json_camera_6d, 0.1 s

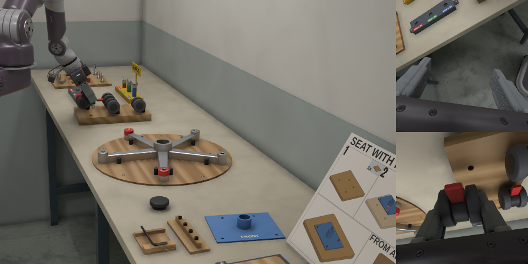R -392 -130 2161, 44 79 42, -30 -32 90, 51. L -800 -284 2238, 61 64 46, -16 67 -72, 94. Base. Camera 1549, 4 -95 -32
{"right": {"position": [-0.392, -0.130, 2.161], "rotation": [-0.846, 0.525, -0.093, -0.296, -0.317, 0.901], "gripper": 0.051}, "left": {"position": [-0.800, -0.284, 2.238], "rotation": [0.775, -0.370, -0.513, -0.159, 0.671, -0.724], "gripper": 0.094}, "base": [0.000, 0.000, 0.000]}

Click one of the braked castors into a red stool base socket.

{"right": {"position": [-0.365, -0.133, 2.113], "rotation": [-0.862, 0.506, -0.039, -0.229, -0.320, 0.920], "gripper": 0.041}, "left": {"position": [-0.800, -0.284, 2.237], "rotation": [0.776, -0.368, -0.512, -0.159, 0.671, -0.724], "gripper": 0.094}, "base": [0.000, 0.000, 0.000]}
